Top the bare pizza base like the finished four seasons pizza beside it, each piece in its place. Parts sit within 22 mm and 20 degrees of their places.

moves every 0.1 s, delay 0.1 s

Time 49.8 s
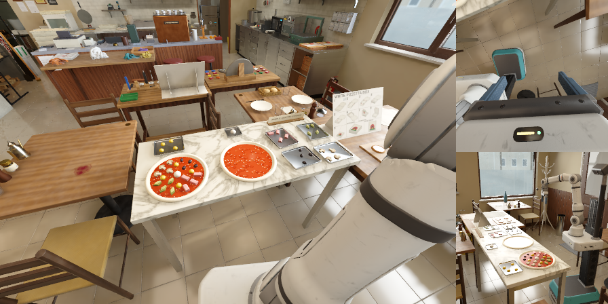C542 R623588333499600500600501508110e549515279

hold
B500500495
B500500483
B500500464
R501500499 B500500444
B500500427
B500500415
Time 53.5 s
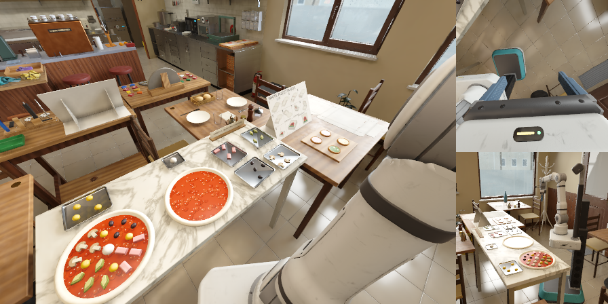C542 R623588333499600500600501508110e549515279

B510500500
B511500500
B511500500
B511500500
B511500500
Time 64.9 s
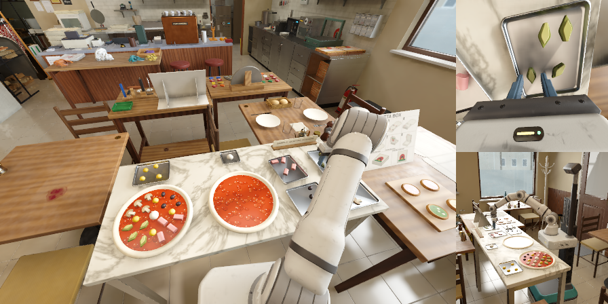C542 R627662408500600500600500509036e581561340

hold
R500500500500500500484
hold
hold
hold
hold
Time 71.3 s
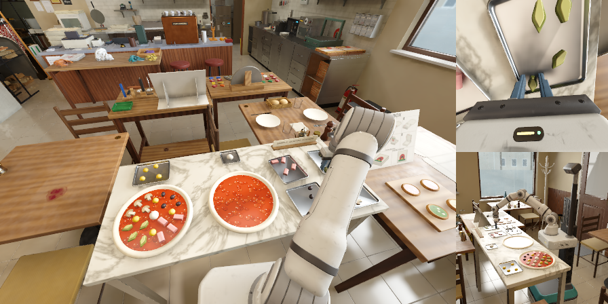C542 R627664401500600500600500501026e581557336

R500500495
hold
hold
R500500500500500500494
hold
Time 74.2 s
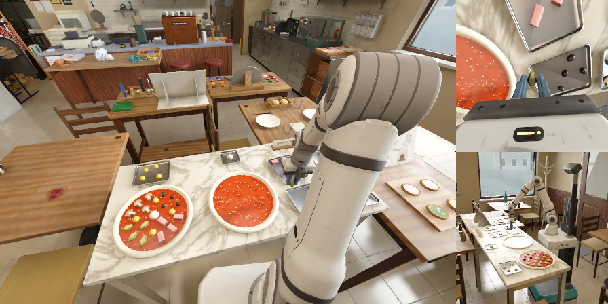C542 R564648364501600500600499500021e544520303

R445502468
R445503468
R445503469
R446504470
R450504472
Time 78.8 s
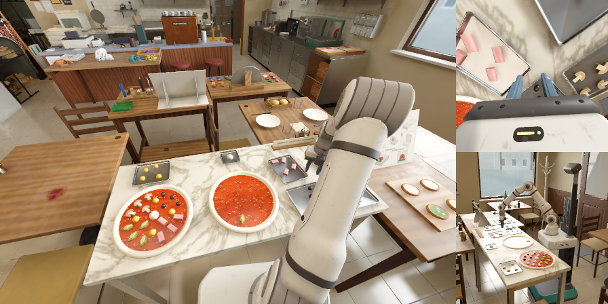C542 R606653390499600500592501461038e568539326

R555507535500507499500
R554508535500507499500
R550508532501507499500
R544507528501506499500
R533506521500504500500
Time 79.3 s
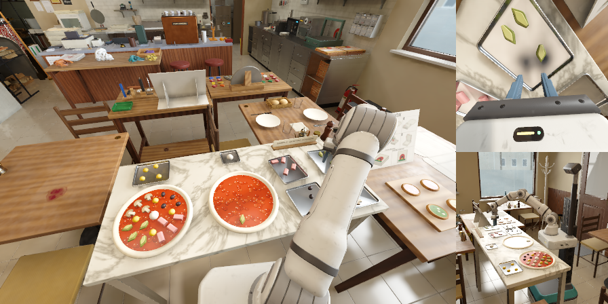C542 R634657407500600500586500450038e584562338

R522505515500503500500
R511505508
R503506502
R500504500
R500502500
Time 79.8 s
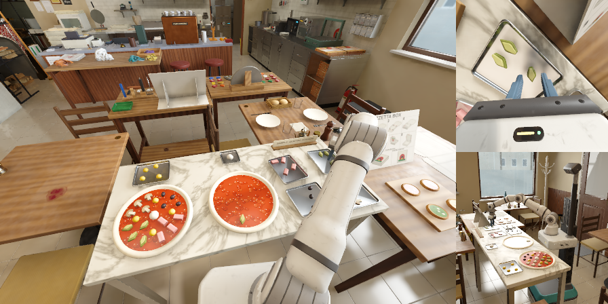C542 R640660411500600500585500448038e588570341

hold
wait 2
R500505500
R500511500
R500512500
R500507500
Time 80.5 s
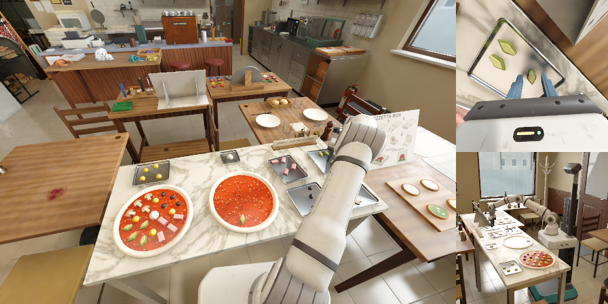C542 R640664411500600500585500448038e588572342

hold
hold
R500500500500500500483
hold
R500501500
hold
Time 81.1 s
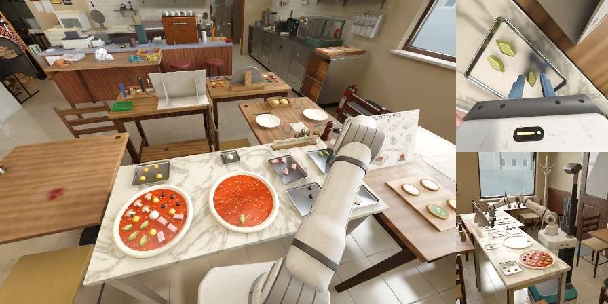C542 R640664411500600500585500448025e588572342

hold
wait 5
R500496500
R500491500
R500485499
R498482499
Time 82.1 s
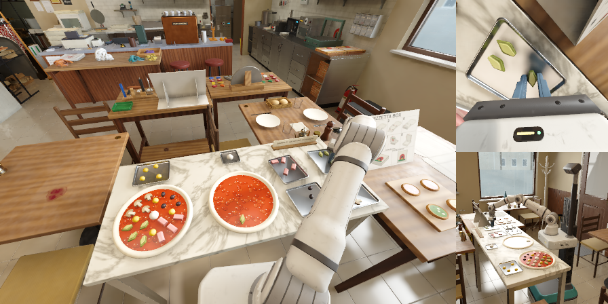C542 R640662411500600500585500448021e588571341

R490480495
R479481490
R466482483
R456486478
R449489475
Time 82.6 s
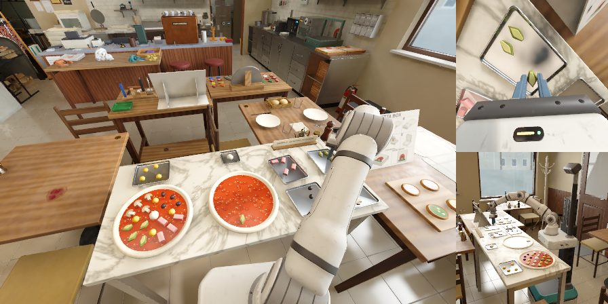C542 R629652406500600500585500448021e579554335

R445492473
R444494472
R443496471
R443497471
R443498472
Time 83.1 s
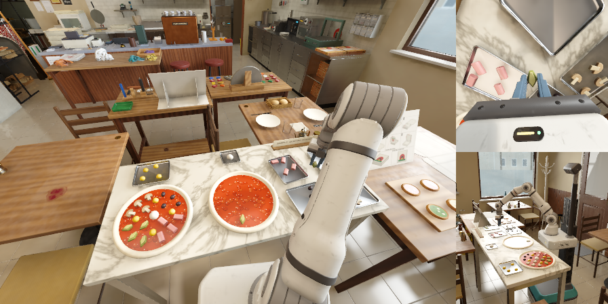C542 R599649391500600500585500447021e562535323

R443498472
R443499472
R444500472
R444500472500501501500
R443501472
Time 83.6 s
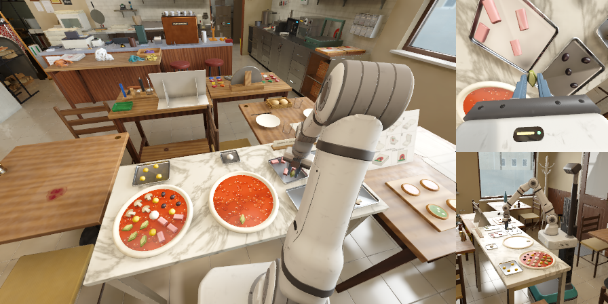C542 R568649376501600500585499447021e547524312

R443502472
R443502473
R443502473
R443503472
R444504473
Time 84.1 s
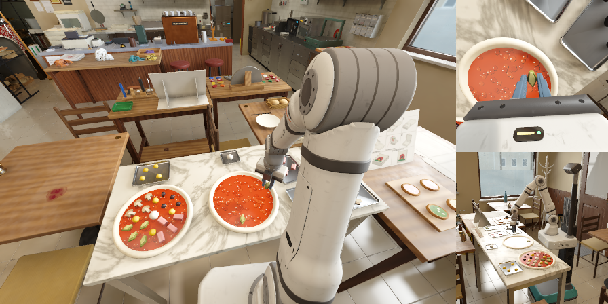C542 R537650362501600500584499446021e534519301

R448504476
R454503478500500501500
R465502484
R476502489
R487504495
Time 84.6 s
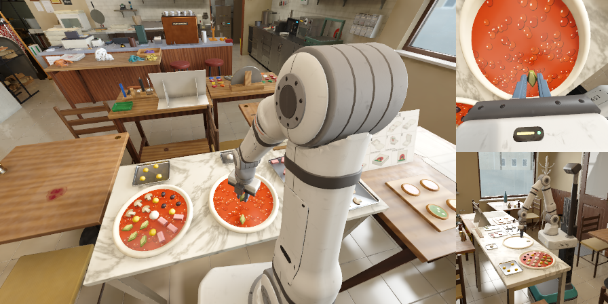C542 R514652350501600500585500447021e527518297

R495506499
hold
R500502501
hold
hold
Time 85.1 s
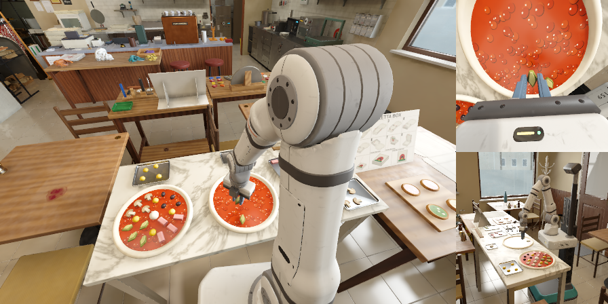C542 R511654349500600500584500446021e526519298

hold
R500508500
R499517500
R499521500
R500518500
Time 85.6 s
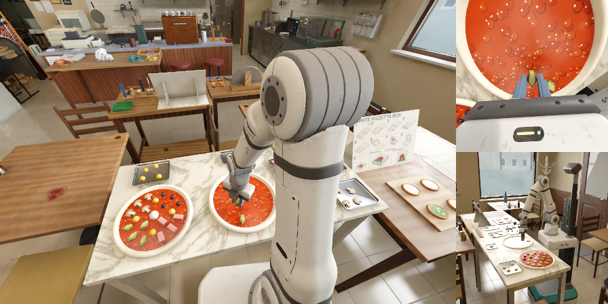C542 R511660349500600500584500446021e524521304

R500513499
R500508500500500500507
hold
hold
hold
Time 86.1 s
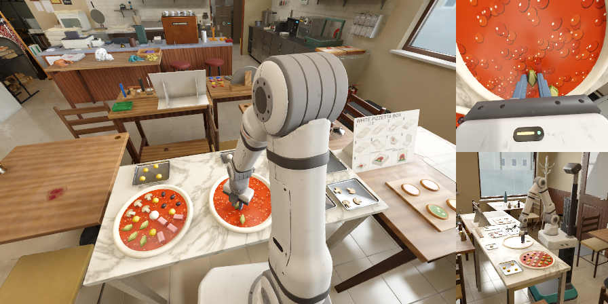C542 R511664349500600500584500446028e523523308

hold
hold
R500492500
R502485501
R510485505500498500500
R519489512500497500500
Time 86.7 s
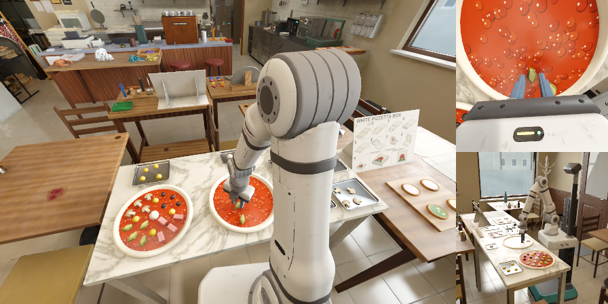C542 R513659351500600500585500448028e525521304

R530492521500495500500
R540492526500494500500
R547492530500493500500
R551492533500492499500
R552493534500492499500
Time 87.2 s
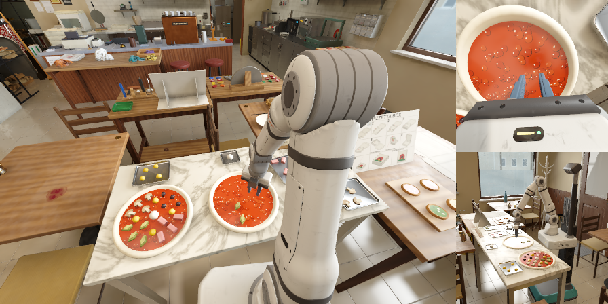C542 R535654364499600500591500458028e534522308

R552494534500492499500
R553495534500492499500
R553496534500492499500
R553498535500492499500
R552499535500492499500
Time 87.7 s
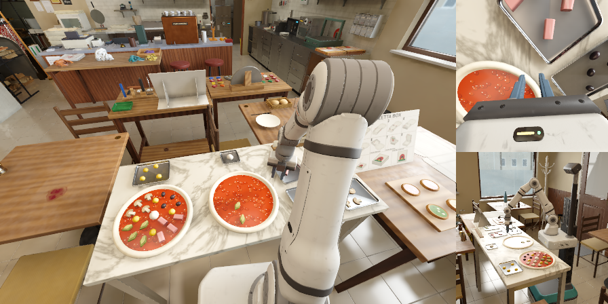C542 R563652382500600500596500472028e547528318

R552499534501492499500
R552500534501492500500
R552501534500492500500
R552503534500492499500
R552503534500492499500
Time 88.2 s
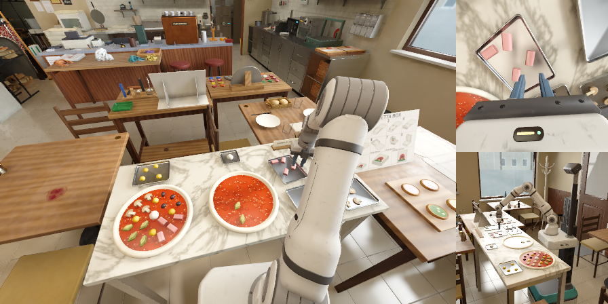C542 R592652400499600500599501487028e561540331

R552504534500492499500
R553505535500492499500
R552506534501492500500
R551507533501492500500
R549507532500493499500
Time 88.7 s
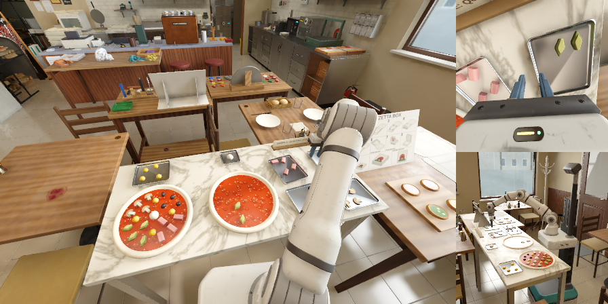C542 R620655418499600500600501503028e577563344

R542507528501494499500
R534506523501495499500
R529504519502495498500
R523503517505496497500
R517503513506497496500
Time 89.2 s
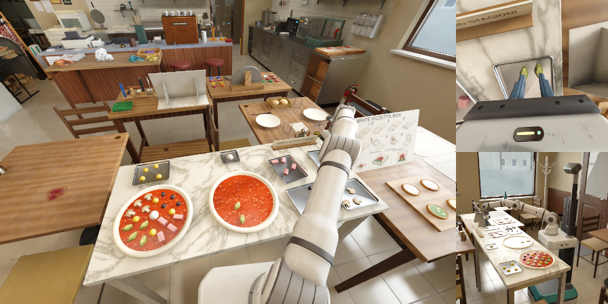C542 R639658430501600503599498513028e587591350

R510504506504499497500
R503506503
R500504501
hold
hold
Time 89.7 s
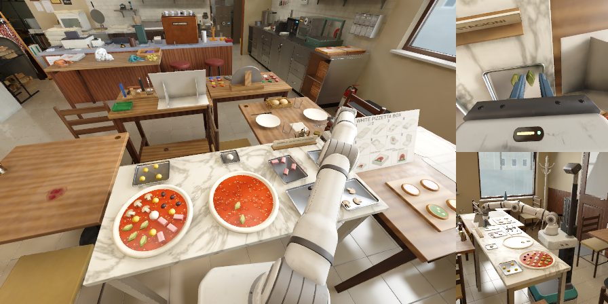C542 R641660432504600506599495513028e588593351

hold
R499500497499495500500
R498502494498491501500
R499507495498494501500
R500511498
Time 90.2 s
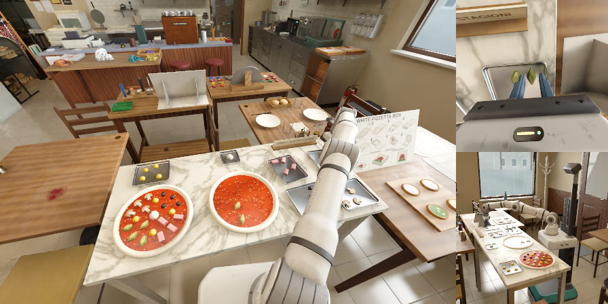C542 R641661430503600505598496521028e588593351

R500510500
R500506499
hold
hold
hold
R500500500499500500492
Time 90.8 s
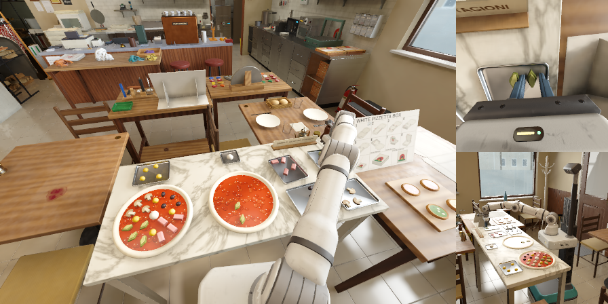C542 R641664430503600504598496521028e588593351

hold
hold
R500500500
hold
hold
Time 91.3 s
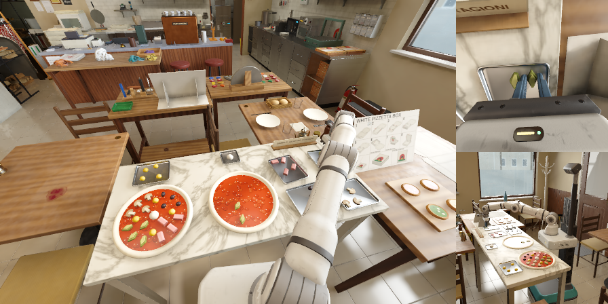C542 R641664430503600504598497522021e588595351

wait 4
R500496500
R500492500501500500500
R500486500
R498482499500499500500
R490480495498496501500
R481480489496492503500
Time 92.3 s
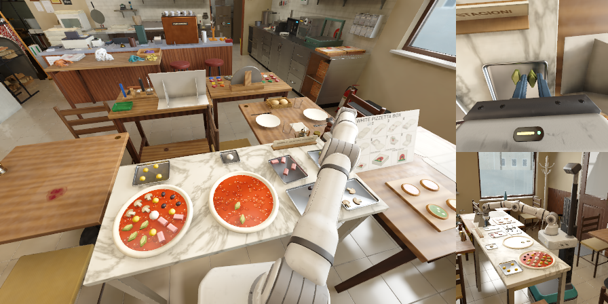C542 R640658430503600504597497523021e587589350

R472483483496489502500
R466487479498487501500
R458489475500484500500
R452491471500482500500
R448494468499481500500
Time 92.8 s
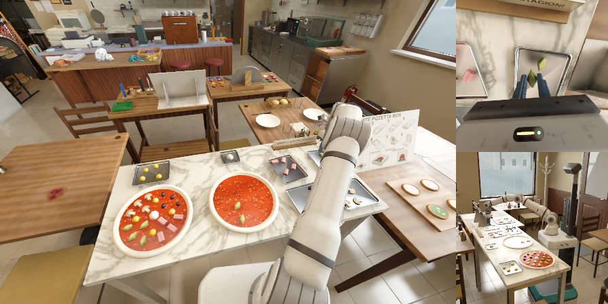C542 R622650419500600501589499546021e575559342

R446496467499480501500
R446497467499479501500
R446498467499480500500
R446499468499480500500
R447498468499480501500
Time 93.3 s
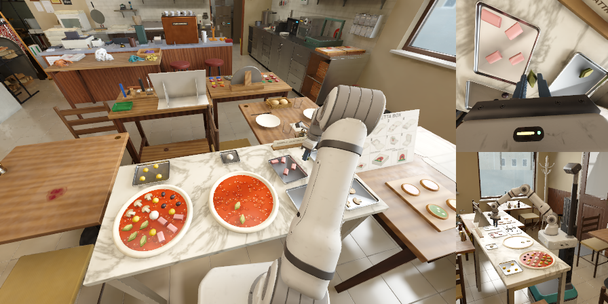C542 R593649402501600500566499575021e559538329

R447498468499480501500
R447499468500480501500
R446500468500480501500
R447500468499480500500
R447500469499480500500
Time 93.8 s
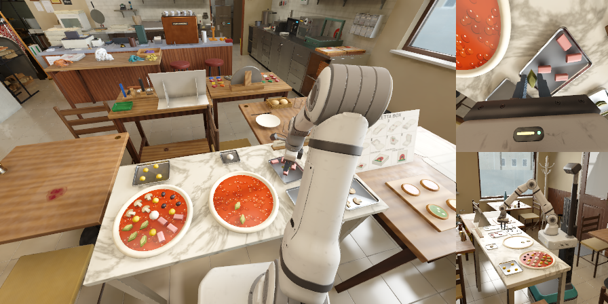C542 R563648385500600501533499594021e545527317

R447501469500480501500
R447502469500480501500
R447502469499480500500
R446502469499480500500
R447502469500481501500
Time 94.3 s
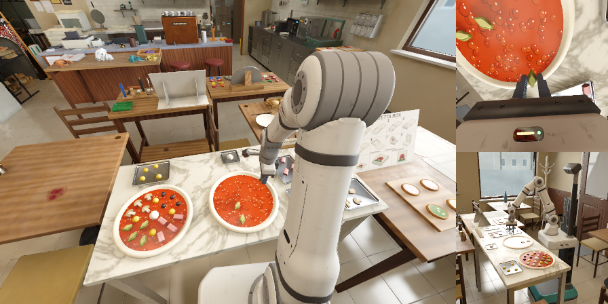C542 R534649369501600500496500600021e533521305

R447502468500481501500
R447503469499480501500
R449503471499481501500
R454503474500483501500
R463502479500486501500
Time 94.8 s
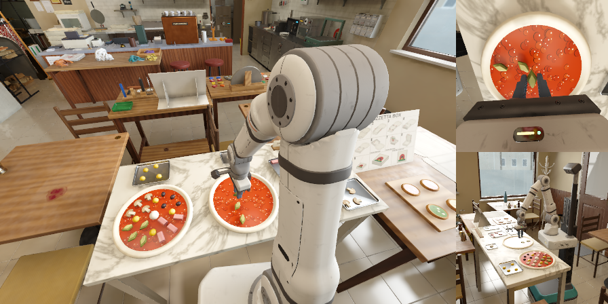C542 R506651352500600500460500592021e524519297

R473502485499490501500
R484503492499494501500
R493506497
R498505500
R500502501500500500500
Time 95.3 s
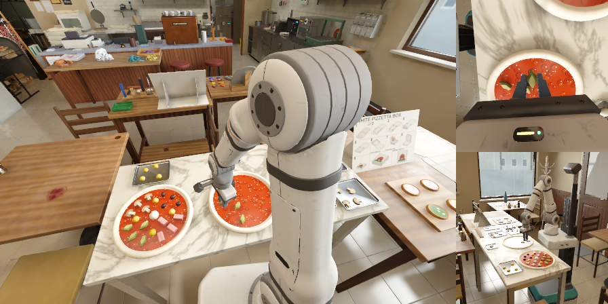C542 R496653347500600500448500586021e520519298

hold
R500500500
hold
hold
R500501500
R501508501
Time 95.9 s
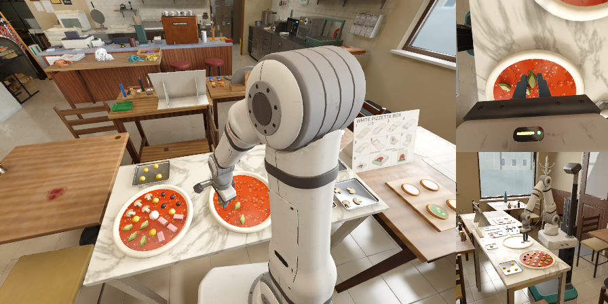C542 R496653347500600500448500586021e520519298

R502516501
R502520501
R501519500
R500513499
R500508500500500500507
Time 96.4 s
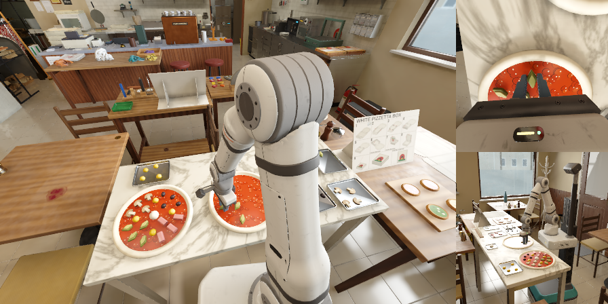C542 R497662347500600500448500586021e516523305

hold
hold
hold
hold
hold
R500492499
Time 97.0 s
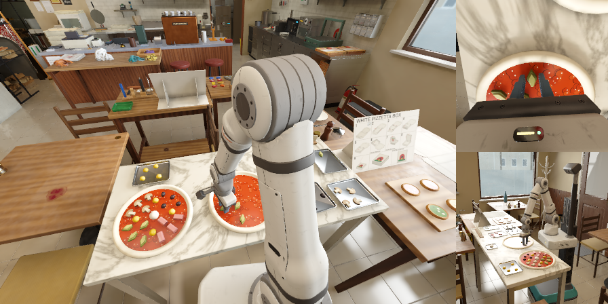C542 R497663347500600500448500586028e516523307

R502484500500501500500
R510485505500505500500
R520491513500510500510
R531494521500515500500
R541493525500519500500
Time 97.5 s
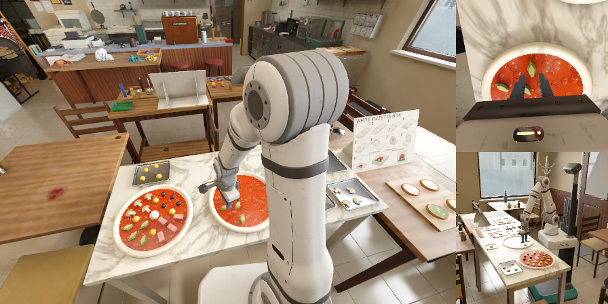C542 R503657351500600500457500591036e522521303

R548493529500522500500
R553493532500524499500
R554493534500525499500
R555494533500525499500
R555495533501525499500
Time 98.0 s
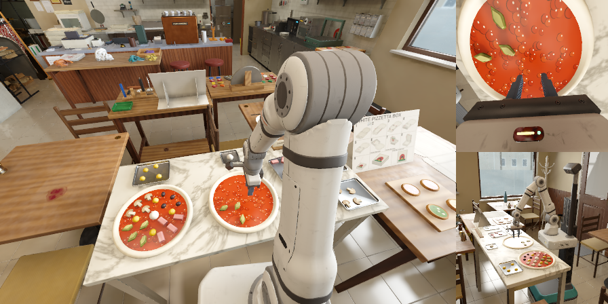C542 R530654367499600499499501600038e534523310

R555496534501525499500
R554497534500525499500
R554498533500525499500
R555500534500526499500
R555500534500526499500
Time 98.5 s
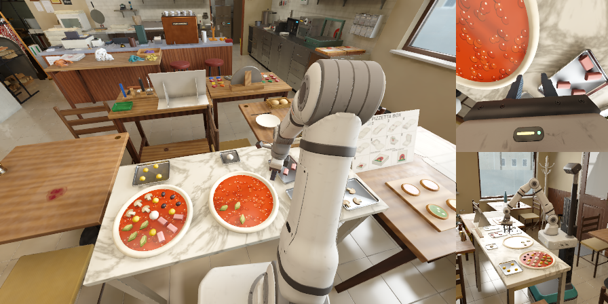C542 R560652384500600500545500589038e547529321

R554501534501525500500
R554502533501524500500
R554504533500525499500
R554505533500525499500
R554505534501525499500
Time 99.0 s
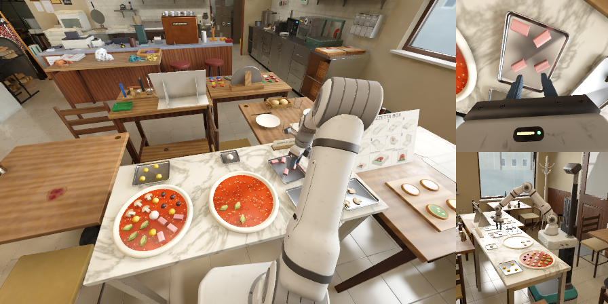C542 R589653402499600499581501559038e562543333

R554505533501525499500
R554507533500525499500
R553508533500524500500
R549507531501522500500
R543506527501520499500
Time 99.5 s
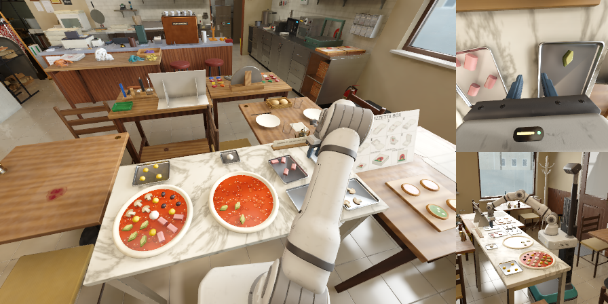C542 R619656419499600499599501517038e578567345

R532505520501516499500
R522504514501511499500
R511504507
R503506502500502500500
hold
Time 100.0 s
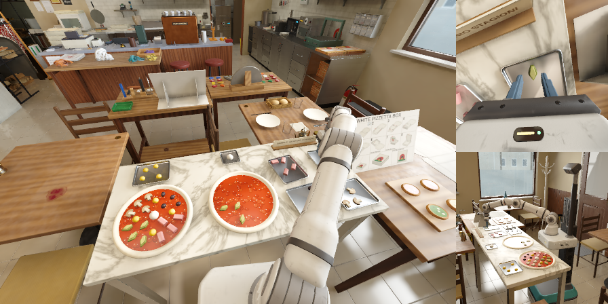C542 R632659427500600500600500495038e583582350

R500502500
hold
hold
R501505500500497500500
R502511500500495500500
R501511500
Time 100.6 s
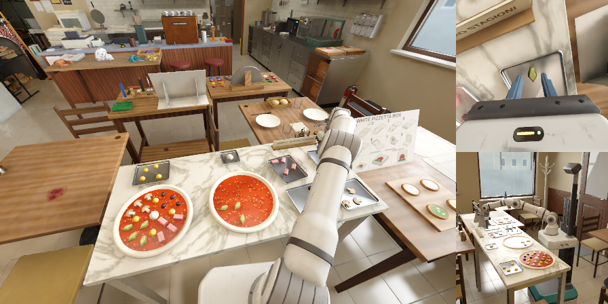C542 R632661427500600500600500498038e584584350

R500507500
R500503500
R500502500
hold
R500499500500499500483
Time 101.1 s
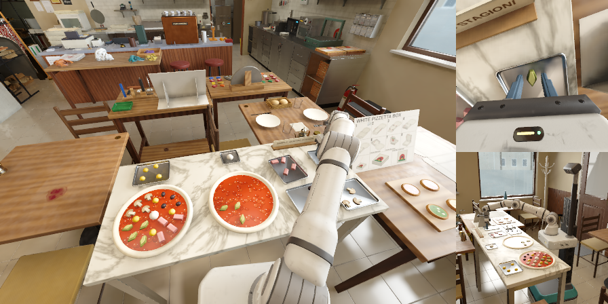C542 R632664427500600500600500499038e584585351

hold
R500500500
hold
hold
R500500500
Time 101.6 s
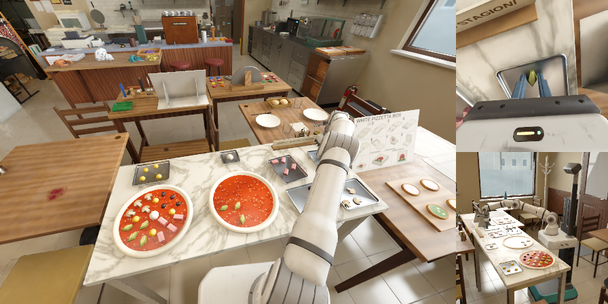C542 R632664428500600500600500500021e584585351

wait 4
R500496500
R500492500
R500486500
R498482498500501500500
R491480493500502500500
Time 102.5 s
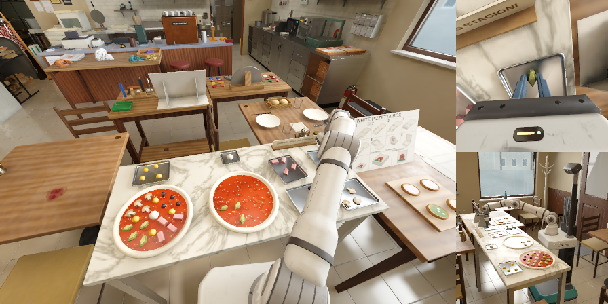C542 R632660427500600500600500500021e584582350

R481480487500502500500
R470482478500503500500
R461486472500505500500
R454489467500506500500
R450492464500506500500
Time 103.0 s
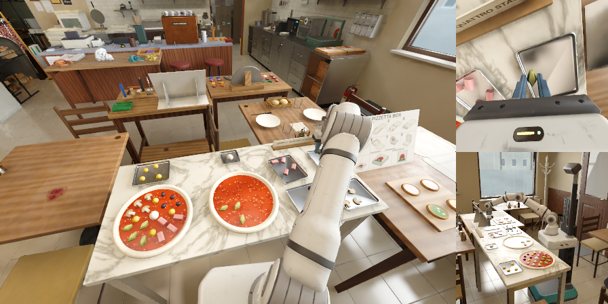C542 R617651417500600500600500493021e573556340

R449495462500506500500
R449496462500506501500
R449497463499506501500
R449498463499507501500
R449499463499507501500
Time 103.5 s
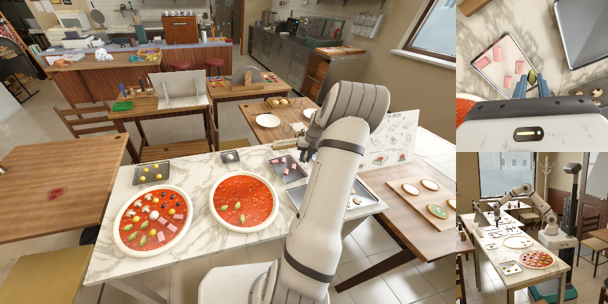C542 R589649398501600501598500481021e558535326

R449499463500506500500
R449499463500506500500
R449499463499506501500
R449500463499506501500
R449501464500506501500
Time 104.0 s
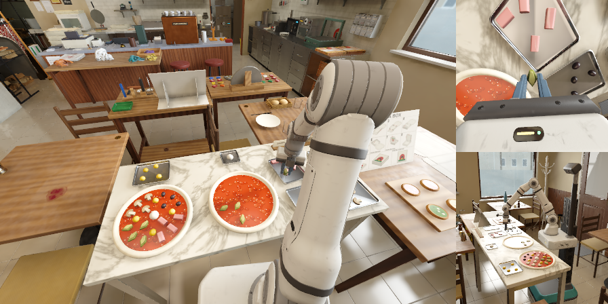C542 R562649378501600500595499469021e544524312

R449501464500506501500
R449502464499507501500
R449503464499507501500
R449503464500506501500
R449502464500506501500
